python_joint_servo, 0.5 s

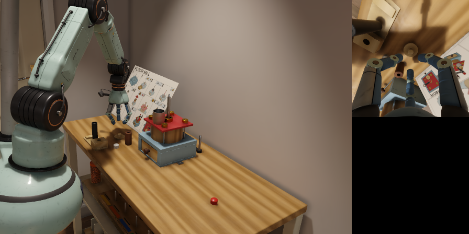R joints -38 30 106 -7 39 36, 365 300 92, -1 0 -100, 99 13 -1, 38, tips 0 -27 147, 23 14 147, -23 13 146. Torso joints 283. Base. Camera -203 -941 641, 54 76 -36, 82 -57 5
arm.servo_j([-0.665, 0.520, 1.855, -0.120, 0.673, 0.625])
arm.gripper.move(0.038)
arm.move_thumb(0.000, -0.027, 0.147)
arm.move_index(0.023, 0.014, 0.147)
arm.move_middle(-0.023, 0.013, 0.146)
torso.move(0.283)
base.move(0.000, 0.000, 0.000)

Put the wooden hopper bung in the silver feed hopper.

arm.servo_j([-0.653, 0.623, 1.856, -0.138, 0.568, 0.633])
arm.move_index(0.024, 0.014, 0.147)
arm.move_middle(-0.024, 0.013, 0.146)
